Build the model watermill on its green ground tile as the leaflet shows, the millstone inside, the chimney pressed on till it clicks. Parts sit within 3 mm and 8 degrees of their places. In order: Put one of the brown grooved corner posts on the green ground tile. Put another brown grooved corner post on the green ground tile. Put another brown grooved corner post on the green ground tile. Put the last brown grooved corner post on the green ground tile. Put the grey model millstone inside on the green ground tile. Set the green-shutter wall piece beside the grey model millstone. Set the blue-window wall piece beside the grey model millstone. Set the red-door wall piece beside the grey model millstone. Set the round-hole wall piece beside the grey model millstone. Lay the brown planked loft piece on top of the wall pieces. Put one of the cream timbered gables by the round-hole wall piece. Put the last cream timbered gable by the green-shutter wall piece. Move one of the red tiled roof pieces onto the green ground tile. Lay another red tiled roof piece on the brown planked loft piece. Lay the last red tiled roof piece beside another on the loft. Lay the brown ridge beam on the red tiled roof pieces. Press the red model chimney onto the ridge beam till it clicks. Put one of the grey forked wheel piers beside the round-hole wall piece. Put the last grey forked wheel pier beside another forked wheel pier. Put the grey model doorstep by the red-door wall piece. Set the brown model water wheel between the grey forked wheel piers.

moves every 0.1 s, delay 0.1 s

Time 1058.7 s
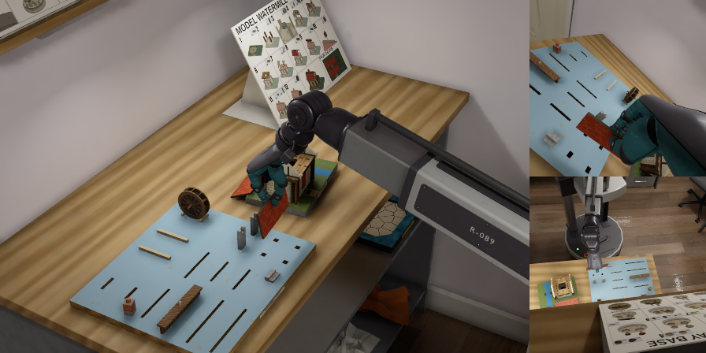C534 R500741586515598491412517544000t514540621i523555621m506556622r492529564l483531557e537692566

R516489550498499496500
R515489550498499497500
R514489551499498497500
R513490551499498496500
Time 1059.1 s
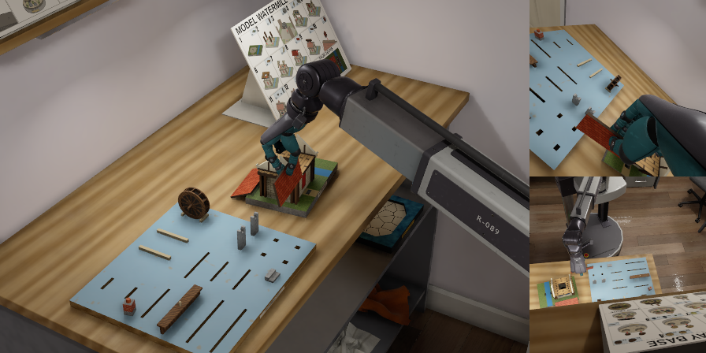C534 R508736607520597487412523542000t514540621i523555621m506556622r492529564l483531556e539687587

R512491550498499496500
R510492546498499497500
R508494537499499497500
R506498528
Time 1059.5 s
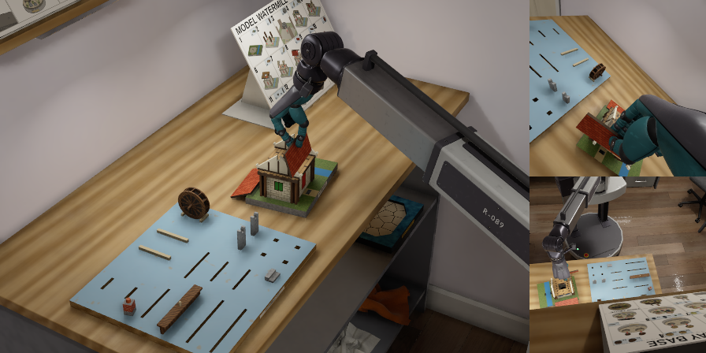C534 R514732628524596485412528539000t514540621i523555621m506556622r492529564l483531556e540682608

R504503516
R501506506
R499505501
R499503499
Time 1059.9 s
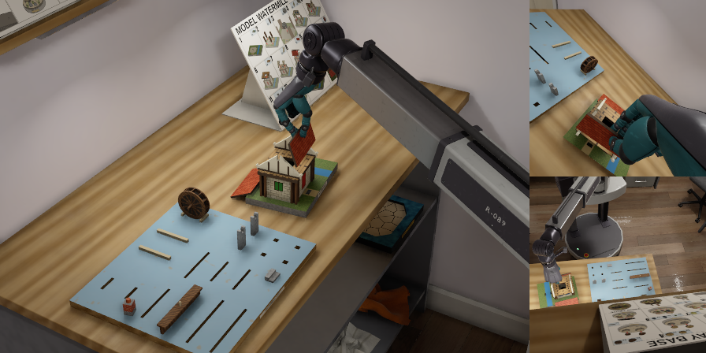C534 R516732636526595485413530538000t514540621i523555621m506556622r492529564l483531556e541683616

R499501499
hold
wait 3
R499500499
R499500498
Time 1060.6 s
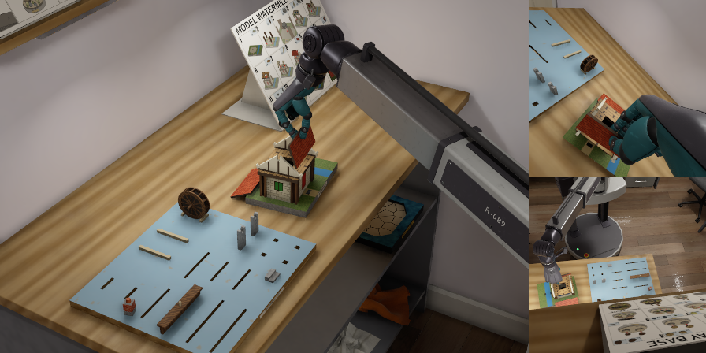C534 R516733636526595485413530538000t514540621i523555621m506556622r492529564l483531556e541683615

hold
hold
R499499500
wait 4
R499501500500500498500
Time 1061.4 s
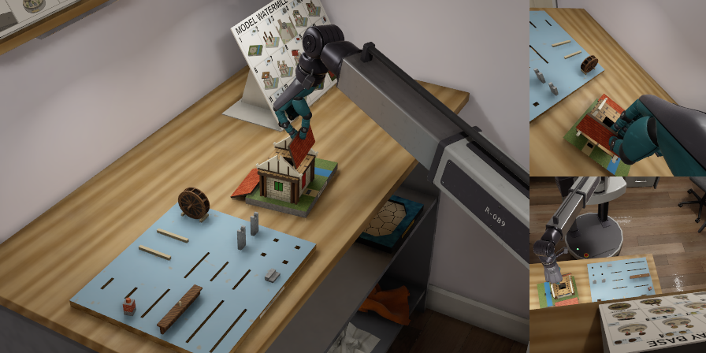C534 R516733635526595485413530538000t514540621i523555621m506556622r492529564l483531556e541683615

R499503500499500497500
R499505500499500496500
R499505500499501496500
R499505499499501496500
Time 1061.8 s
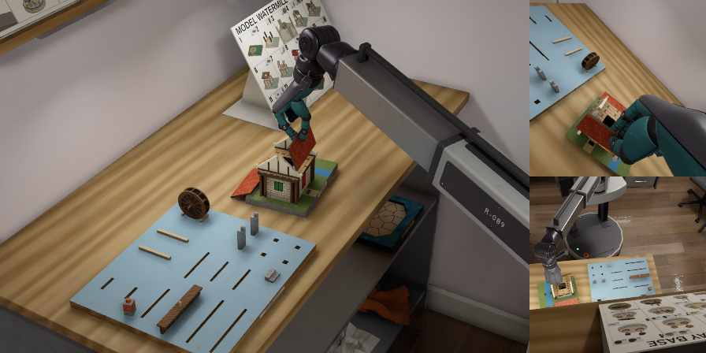C534 R516735635530594484414534538000t514540621i523555621m506556622r492529564l483531556e539684616

R499505499499501496500
R499506500500501496500
R499506500500501496500
R499505500499501497500t501512495m500492496
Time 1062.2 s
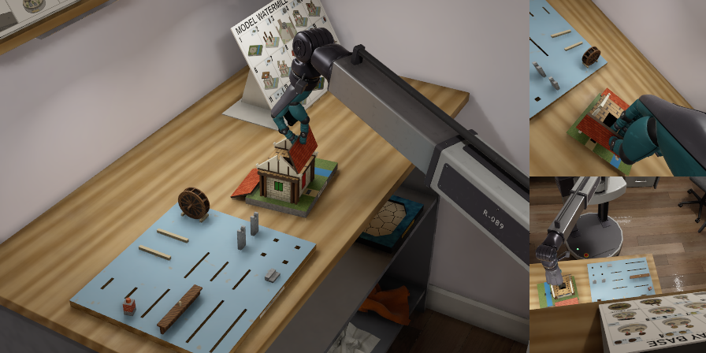C534 R516737635535592483417539539000t514540621i523555621m506556622r492529564l483531556e536685616

R500503500
R500502500
R499502500
R499502500
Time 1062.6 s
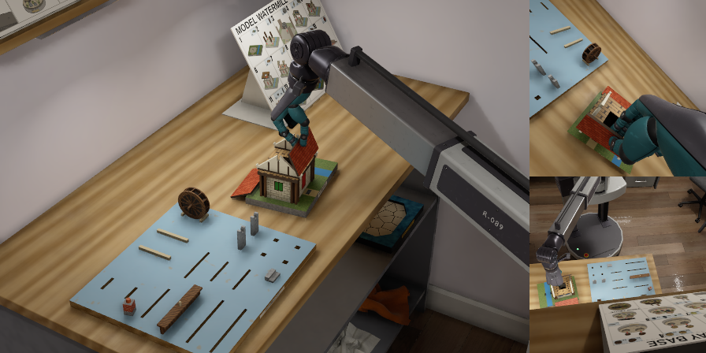C534 R516738635537591482418541540000t514540621i523555621m506556621r492529564l483531556e535686617

R499502499
R499500500
R499499500
hold
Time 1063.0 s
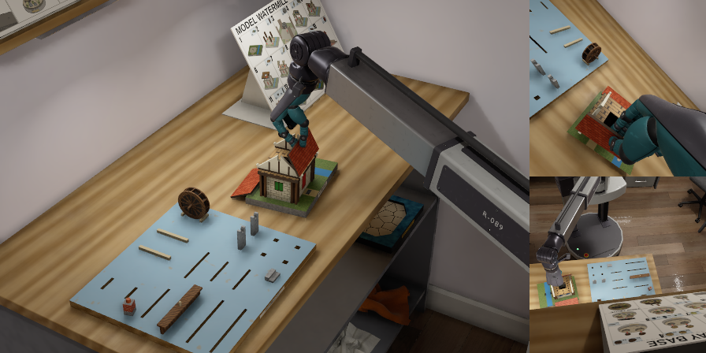C534 R516739635537591482418541540000t514540621i523555621m506556621r492529564l483531556e535687617

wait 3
Rt501511496l500500501
R500500499t501506498i500496499m500497498r500500499
Rt500500499i500501500m500501500r500500501l501500500
Rt500499500r501500500l501500500
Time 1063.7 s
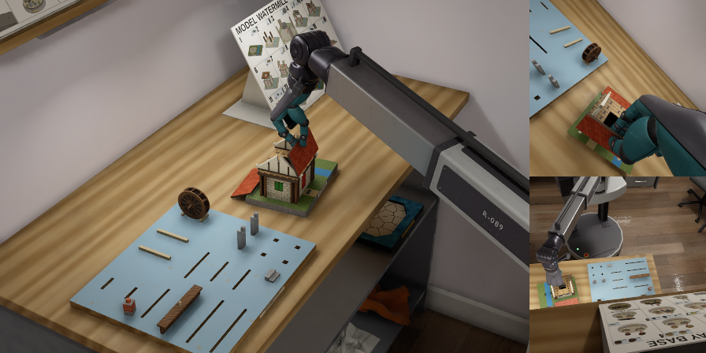C534 R516738635537591482418541540001t514540621i523555621m506556621r492529564l482531556e535687617

Rm500501500r500500499
Rt500499500i500501500m500501500r500500499
Rt500499500i500502500m500502500
Rt500498500i500503501m500502500
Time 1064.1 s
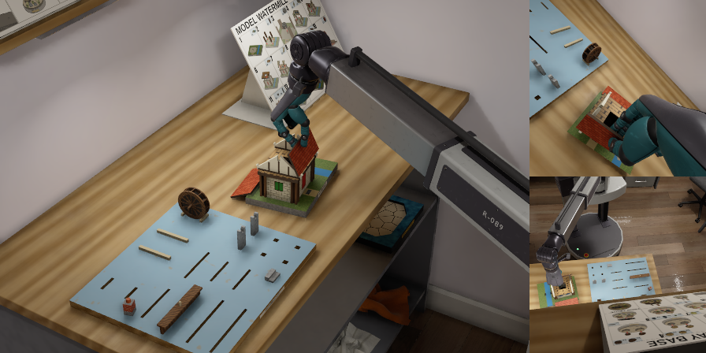C534 R516738635537591482418541540004t514538621i523557622m506557622r492529564l483531556e535687616

hold
Ri500501500r499500501l500500501
Ri500499500
hold
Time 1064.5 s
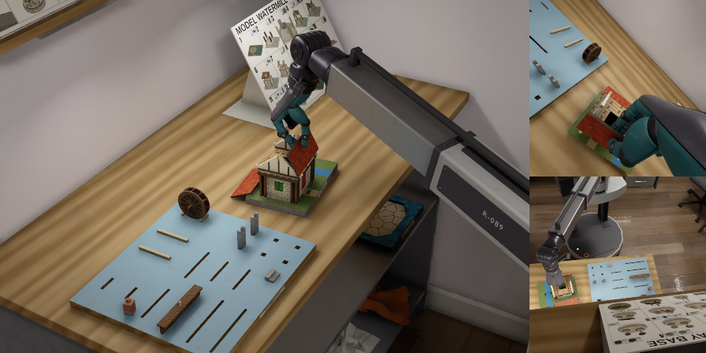C534 R516739635537591482418541540008t514536621i523559622m506559622r492529565l483531556e535687616

hold
Rt500499500r500500502l500500502
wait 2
Rt500498500i500502500m500501500
hold
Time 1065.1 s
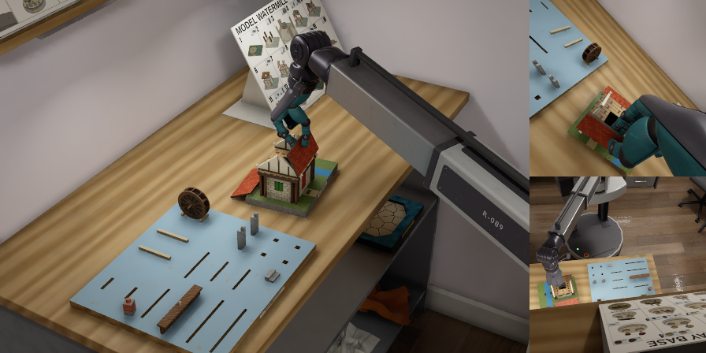C534 R516739635537591482418541540009t514535621i523559622m506559622r492529567l482531559e535687616

hold
Rm500501500r500500501l501500502
hold
hold
